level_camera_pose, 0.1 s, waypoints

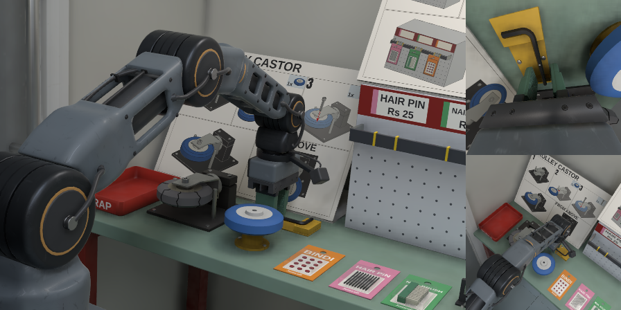R 102 496 1331, 0 100 0, -53 0 -85, 27. Camera 1342, 2 28 96, 100 -6 0
R526624583500600500447500415027

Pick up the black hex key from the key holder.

R526624583501600501446501416000
